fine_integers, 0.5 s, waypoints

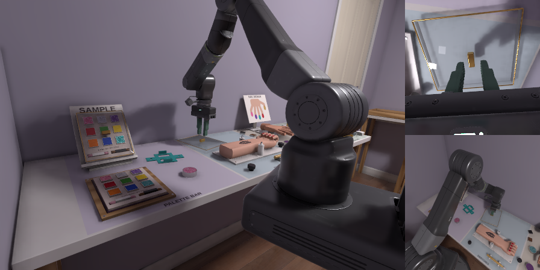R 569 -270 61, 0 0 -100, 100 -10 0, 26. Base. Camera 3 514 318, 56 -78 -27, -80 -59 5
56886,-26955,6104,23235,21110,8,2625,0,0,0

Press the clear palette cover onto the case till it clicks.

56851,-26727,6115,23230,21106,8,2625,1,-12,0
